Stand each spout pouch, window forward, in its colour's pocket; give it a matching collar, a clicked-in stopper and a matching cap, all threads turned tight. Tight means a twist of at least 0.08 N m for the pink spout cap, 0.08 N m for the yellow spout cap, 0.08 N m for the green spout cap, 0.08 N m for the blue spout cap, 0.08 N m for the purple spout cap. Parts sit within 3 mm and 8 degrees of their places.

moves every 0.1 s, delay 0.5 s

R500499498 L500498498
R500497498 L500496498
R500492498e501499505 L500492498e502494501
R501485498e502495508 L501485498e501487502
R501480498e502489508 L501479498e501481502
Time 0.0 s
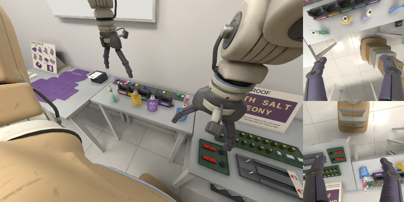C545 R537567286500600500417500555126t500426646i500574647e572490242 L465556355500600500583500445126t500575646i500426647e430485311 E534544

R500475498e499484505 L500474498e503477500
R500471498e498482504 L500470498e505475499
R500472498e498482504 L500471498e505476500
R500475498e498482503 L501475498e503478502
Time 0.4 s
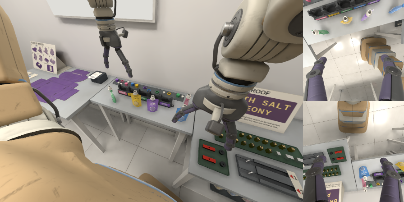C545 R537567286500600500417500555126t500426646i500574647e572492243 L465555355500600500583500445126t500575646i500426647e430485311 E534544

R500477498e498481502 L501477498e502479502
R501477498e499480501 L500477498e502479502
R501478498e499480501 L500477498e502479502
R500478498e499479501 L500478498e502479502
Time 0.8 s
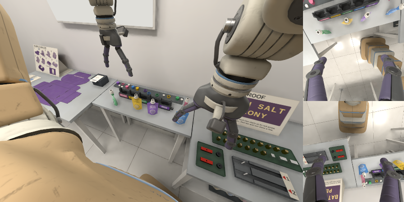C545 R537566287500600500417500555126t500426646i500574647e573494246 L465554355500600500583500445126t500575646i500426647e431484311 E534544

R500478498e498479501 L501477498e502479502
R500477498e498479501 L500477498e502479502
R501477498e498478501 L500476498e502479502
R500477498e498478500 L500476498e502478501
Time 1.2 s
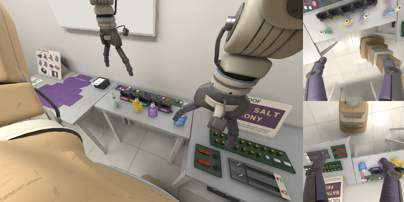C545 R537566287500600500417500555126t500426646i500574647e573494246 L465554355500600500583500445126t500575646i500426647e431484311 E534544

R500479498e499479501 L501478498e501479502
R500483498e501482503 L501483498e499482504
R501490498e501490503 L500491498e499490504
hold
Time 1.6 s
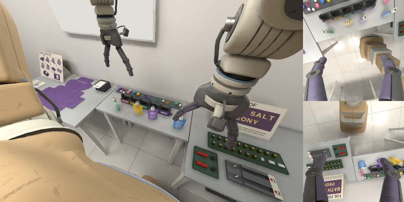C545 R537566287500600500417500555126t500426646i500574647e573496246 L465554356500600500583500445126t500575646i500426647e431486312 E534544

hold
hold
hold
hold
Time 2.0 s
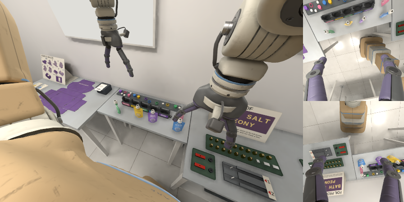C545 R537567287500600500417500555126t500426646i500574647e573496247 L466556356500600500583500445126t500575646i500426647e431486312 E534544

R500499498e497495497
Re495488491 L501498498
Re493484487
Re492484486
Re491485485
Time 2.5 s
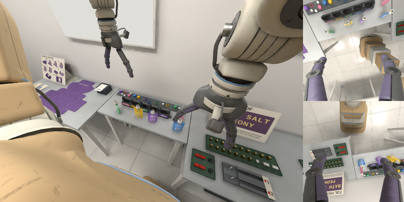C545 R538567287500600500417500555126t500426646i500574647e574495247 L465556356500600500583500445126t500575646i500426647e430485312 E534544

Re492488488
hold
hold
hold
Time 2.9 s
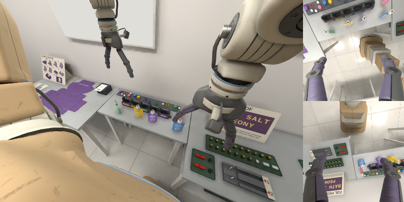C545 R537568287500600500417500555126t500426646i500574647e572492244 L466556356500600500583500445126t500575646i500426647e430485312 E534544

B500501500
B502509500
B504522500
B507537500
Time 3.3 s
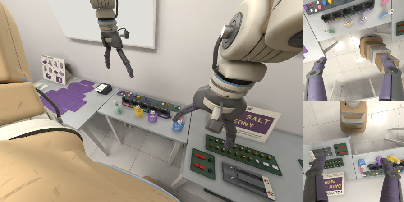C545 R538568287500600500417500555126t500426646i500574647e569487239 L466556356500600500583500445126t500575646i500426647e431485313 E534544

B509549500
B510556500
B511562500
B511560500
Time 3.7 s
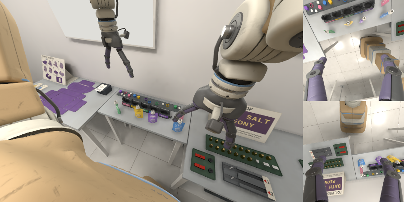C545 R537568288500600500417500555126t500426646i500574647e567487242 L465556356500600500583500445126t500575646i500426647e428485315 E534544

B510554500
B509546500
B507535500
B504520500
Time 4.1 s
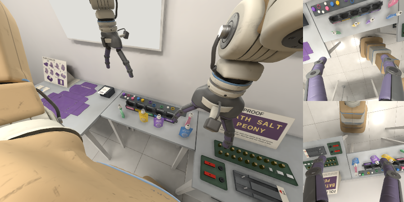C545 R537568288500600500417500555126t500426646i500574647e568487240 L465556356500600500583500445126t500575646i500426647e430486313 E534544

B503508500
B507503498
B515505496
B523508494
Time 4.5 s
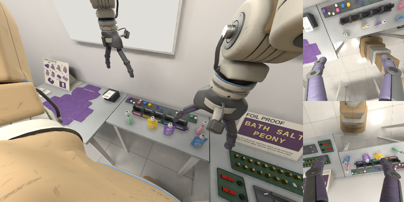C545 R538567287500600500417500555126t500426646i500574647e571486238 L466556355500600500583500445126t500575646i500426647e432485311 E534544

B530511492
B537514490
B542516489
B543516488
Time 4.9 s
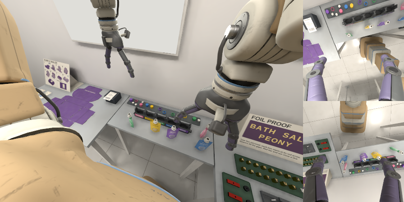C545 R538567287500600500417500555126t500426646i500574647e572486239 L467556355500600500583500445126t500575646i500426647e432485312 E534544

B543516488
B542516488
B539515489
B534513491
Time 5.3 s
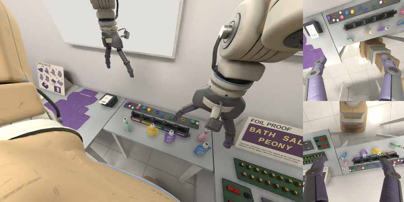C545 R538568288500600500417500555126t500426646i500574647e570487242 L466556357500600500583500445126t500575646i500426647e432485316 E534544

B527510493
B520507495
B512504497
R501499496
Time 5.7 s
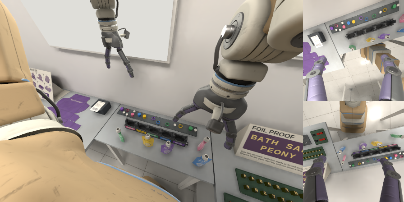C545 R537568287500600500417500555126t500426646i500574647e569487239 L466556356500600500583500445126t500575646i500426647e430485312 E534544

hold
hold
hold
hold
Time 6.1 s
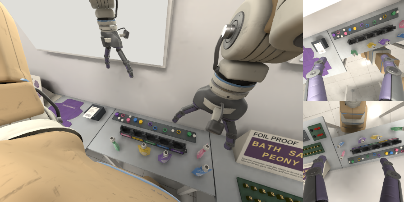C545 R537567287500600500417500555126t500426646i500574647e570486238 L466556355500600500583500445126t500575646i500426647e430485311 E534544

L501499500
hold
hold
hold
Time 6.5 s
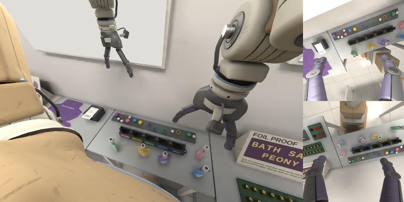C545 R537567287500600500417500555126t500426646i500574647e570486239 L466556355500600500583500445126t500575646i500426647e430485313 E534544

hold
E499500
E483505
E454515
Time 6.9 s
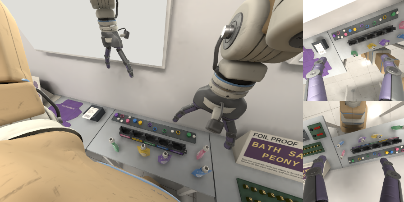C545 R538568287500600500417500555126t500426646i500574647e570487239 L466556356500600500583500445126t500575646i500426647e430485312 E534544

E421526
E395534
E389536
E405531
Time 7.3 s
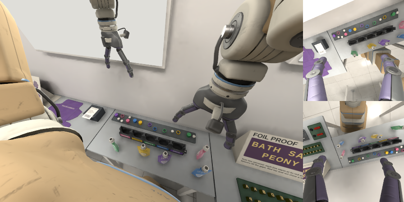C545 R538568287500600500417500555126t500426646i500574647e570487239 L466556356500600500583500445126t500575646i500426647e430485313 E534544

E438520
hold
hold
hold
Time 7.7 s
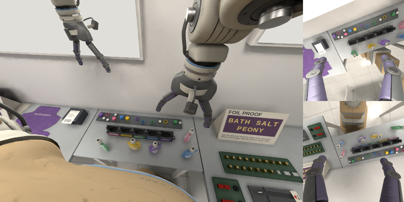C550 R522566295500600500406500533126t500426646i500574647e565485256 L435554343500600500594500467126t500575646i500426647e412484293 E520549

hold
hold
hold
hold
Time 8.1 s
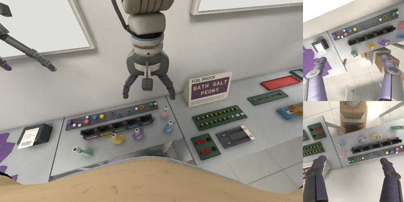C556 R500564299500600500400500501126t500426646i500574647e553483276 L402552316500600500600500500126t500575646i500426647e397482261 E501555

L498499497500499500500
L491499495501495501500
L480499491502490502500
L469500485503484503500e488501484
L459503478503480503500e484502478
L453507472503476503500e480506474
L450514466502472503500e477511471
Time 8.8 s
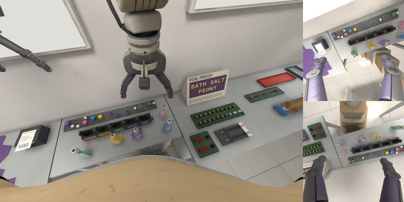C556 R499564299500600500400500500126t500426646i500574647e553483276 L401552316500600500600500501126t500575646i500426647e396482260 E500555

L450522460502468502500e474516468
L454531455501467501500e472522466
L462541452500467499500e471529466
L473551453499468497500e471536469
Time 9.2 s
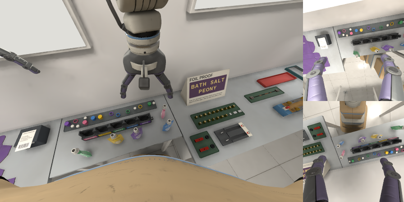C556 R499564299500600500400500500126t500426646i500574647e553483276 L387554309497600503597502525126t500575646i500426647e388483250 E500555

L486560456497469496500
L501565463496473496500
L516567471495477495500e477551489
L528564480495482495500e480552498
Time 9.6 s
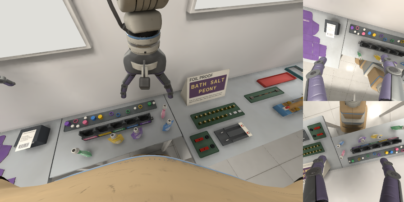C556 R500564299500600500400500500126t500426646i500574647e553483277 L369562295494600504580502560126t500575646i500426647e380489239 E500555

L538561488496486496500e483555505
L543552495497490497500e488550512
L547544501498494498500e492543520
L547536504e495537527
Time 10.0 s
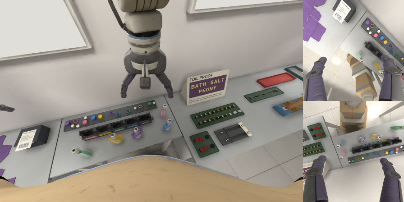C556 R500564299500600500400500500126t500426646i500574647e554483277 L362586279500600499548501588126t500575646i500426647e369505227 E500555

L545528506500499501500
L541520508501500502500
L534514507502501503500
Re498501500 L527509506503502503500e504511526
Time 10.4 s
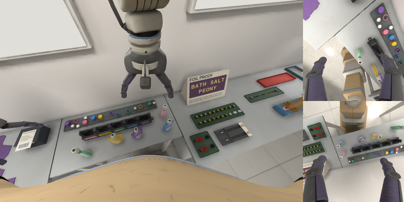C556 R500564299500600500400500500126t500426646i500574647e554483277 L376612273507600495529503596126t500575646i500426647e362526228 E500555

L522505505503502503500e504505523
L517501505504502503500e504500520
L513501503e504501516
L508500502502501501500e502500508
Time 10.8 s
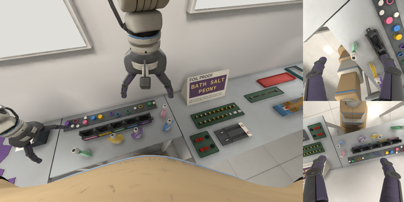C556 R500564299500600500400500500126t500426646i500574647e553483277 L395625277506600494527504596126t500575646i500426647e362542242 E500555

L504499500501500501500
hold
hold
hold
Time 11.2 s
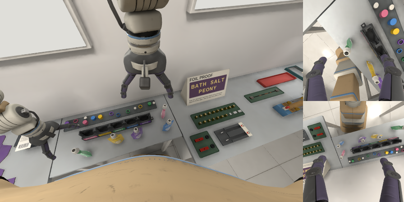C556 R500564299500600500400500500126t500426646i500574647e553483277 L402628279501600498529501596126t500575646i500426647e363543249 E500555

hold
L502498499
L502497498
L502497498
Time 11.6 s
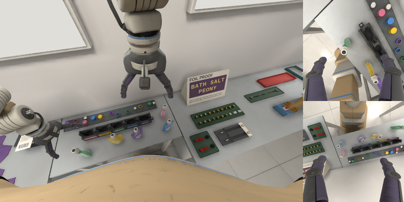C556 R500564299500600500400500500126t500426646i500574647e553483277 L404628280500600500529500596126t500575646i500426647e364543252 E500555

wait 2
R513503499t500508500i500492500 L501504494t500492500i500508500
R526507500t500512500i500488500 L500510489t500488500i500512500
R540511501t500511500i500489500 L500515483t500489500i500512500
R548513502t500509499i500490499 L500517482t500491500i500511500
R554515503t500507500i500489500e544502508 L500515484t500493500i500511500
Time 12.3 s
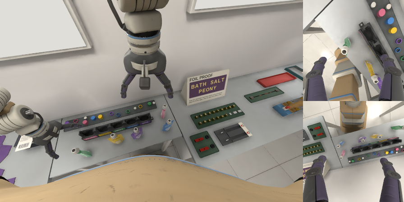C556 R500564299500600500400500500126t500426646i500574647e553483277 L404628280500600500529500596126t500575646i500426647e364543252 E500555

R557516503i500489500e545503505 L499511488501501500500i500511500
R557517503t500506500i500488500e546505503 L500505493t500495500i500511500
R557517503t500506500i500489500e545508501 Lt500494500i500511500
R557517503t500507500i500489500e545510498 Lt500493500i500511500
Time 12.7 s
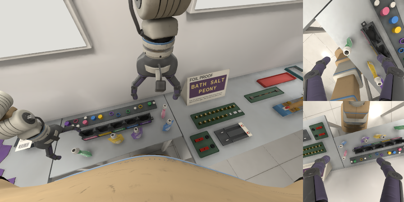C556 R509567300500600500400500500110t500436646i500563647e562483280 L404632276500600500529500596110t500564646i500437647e363544250 E500555

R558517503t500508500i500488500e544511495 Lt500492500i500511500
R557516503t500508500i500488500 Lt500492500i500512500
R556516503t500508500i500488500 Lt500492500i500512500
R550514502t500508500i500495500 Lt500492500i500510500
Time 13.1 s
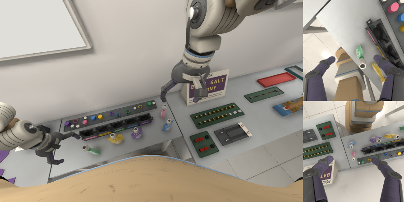C556 R530574301500600500400500500091t500444646i500551647e582485283 L403637271500600500530500595091t500556646i500449647e362545246 E500555

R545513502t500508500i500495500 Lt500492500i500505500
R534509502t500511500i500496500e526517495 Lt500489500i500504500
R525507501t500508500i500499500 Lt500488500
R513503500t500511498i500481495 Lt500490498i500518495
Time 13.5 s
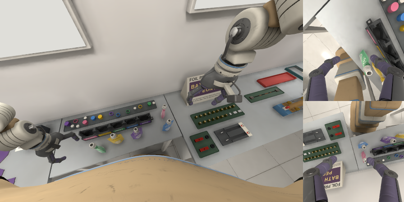C556 R556582303499600500400499500065t500454646i500536647e605491280 L403637271500600500530500595066t500546646i500463647e362544246 E500555

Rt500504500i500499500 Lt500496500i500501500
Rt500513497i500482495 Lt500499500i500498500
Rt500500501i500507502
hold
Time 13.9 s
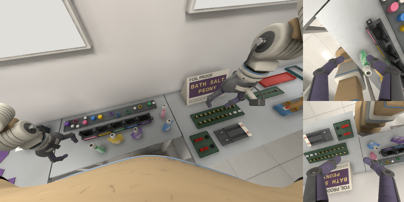C556 R572587305499600500400499500048t500465646i500530647e616498277 L403637271500600500530500595048t500535647i500471647e362544246 E500555

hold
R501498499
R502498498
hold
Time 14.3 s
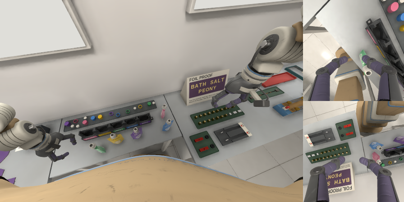C556 R574588305500600500400500500027t500476645i500519645e617498277 L403637271500600500530500595037t500529646i500475646e362545246 E500555

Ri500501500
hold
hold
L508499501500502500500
